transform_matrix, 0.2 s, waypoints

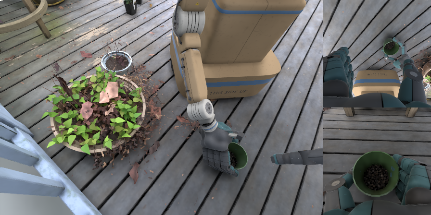R 582 -103 66, 55 54 -64, 70 -71 0, 94, tips 0 -65 180, 43 54 184, 14 54 184, -14 54 184, -43 54 184. L 648 -2 321, -20 0 -98, 0 -100 0, 156, tips 0 97 180, 43 -93 183, 14 -93 183, -14 -93 183, -43 -93 183. Camera 708 -452 729, -51 12 -85, 12 99 6
right matrix: 0.453 0.704 0.546 0.582 0.454 -0.710 0.539 -0.103 0.767 0.004 -0.641 0.066; gripper: 0.094; thumb: 0.000 -0.065 0.180; index: 0.043 0.054 0.184; middle: 0.014 0.054 0.184; ring: -0.014 0.054 0.184; little: -0.043 0.054 0.184
left matrix: 0.979 0.001 -0.203 0.648 0.002 -1.000 0.002 -0.002 -0.203 -0.002 -0.979 0.321; gripper: 0.156; thumb: 0.000 0.097 0.180; index: 0.043 -0.093 0.183; middle: 0.014 -0.093 0.183; ring: -0.014 -0.093 0.183; little: -0.043 -0.093 0.183

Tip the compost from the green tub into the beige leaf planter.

right matrix: 0.454 0.704 0.546 0.582 0.453 -0.710 0.539 -0.103 0.767 0.002 -0.641 0.067; gripper: 0.079; thumb: 0.000 -0.052 0.180; index: 0.043 0.050 0.184; middle: 0.014 0.050 0.184; ring: -0.014 0.050 0.184; little: -0.043 0.050 0.184
